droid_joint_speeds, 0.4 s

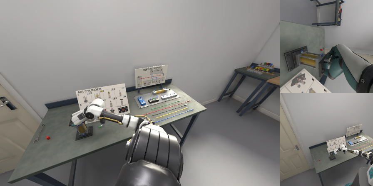R joints 8 43 107 56 -55 -71, 538 -386 1023, 64 -29 -71, 41 91 -1, 8, tips 17 31 106, 18 63 108, 6 44 74, -10 40 66, -22 39 59. Torso joints 444. Base. Head -74 35. Camera 15 -90 1564, 22 -79 -57, -96 -27 0

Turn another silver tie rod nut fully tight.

[0.22, 0.16, -0.35, 0.91, -0.30, -0.97, 0.92, 0.000, 0.000, 0.000, 0.000, 0.000, 0.000, 0.000, 0.000, 0.000, 0.000, 0.000, 0.000, 0.000, 0.000, 0.000, 0.000, 0.000, 0.000, 0.000, 0.00, 0.00]
